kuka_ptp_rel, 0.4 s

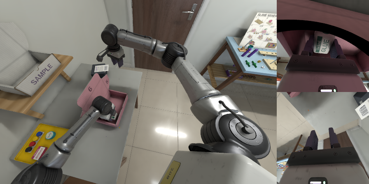R joints 83 43 -72 78 82 -103 -65, 614 -319 228, -2 -1 -100, 99 14 -2, 35. L joints 68 6 -88 87 68 -88 107, 469 -73 28, 0 0 -100, 45 -90 0, 48. Torso joints 305. Base. Camera 205 -51 640, 34 -39 -85, -75 -66 0

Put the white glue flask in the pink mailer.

R: PTP_REL {A1 -0.03, A2 0.04, A3 0.00, A4 0.06, A5 0.00, A6 0.01, A7 0.02}
L: PTP_REL {A1 -0.54, A2 -0.14, A3 -0.29, A4 -0.53, A5 -0.43, A6 0.47, A7 0.21}
L: GRIP(58.6)
